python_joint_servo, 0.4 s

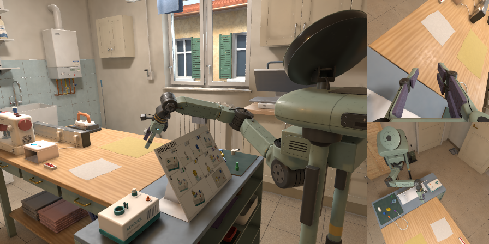R joints 28 107 -73 92 -99 85 12, 833 210 1016, 56 13 -82, 70 -60 38, 44. Torso joints 573. Base. Camera -123 807 1382, 73 -64 -24, -66 -75 -3
arm.servo_j([0.492, 1.875, -1.273, 1.605, -1.737, 1.480, 0.202])
arm.gripper.move(0.044)
torso.move(0.573)
base.move(0.000, 0.000, 0.000)

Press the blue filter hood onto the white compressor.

arm.servo_j([0.669, 1.815, -1.209, 1.604, -1.747, 1.471, 0.391])
